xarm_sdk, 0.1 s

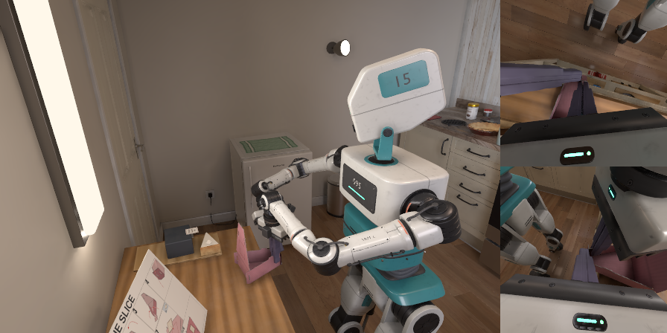R 367 -156 62, -11 70 -71, 99 15 0, 0. L 396 -125 43, -3 0 -100, -44 90 1, 1. Base. Camera 659 836 846, -18 -91 -38, -98 21 -6
right.set_servo_cartesian([367.4, -155.9, 62.0, -179.9, -44.9, 98.6])
right.set_gripper_position(0)
left.set_servo_cartesian([395.6, -125.1, 43.2, 179.2, -1.3, -153.6])
left.set_gripper_position(7)
base.move(0.0, 0.0, 0.0)

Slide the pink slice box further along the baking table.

right.set_servo_cartesian([364.0, -157.0, 62.0, -180.6, -44.8, 98.7])
right.set_gripper_position(3)
left.set_servo_cartesian([392.3, -126.4, 43.3, 179.0, -1.8, -154.1])
left.set_gripper_position(2)
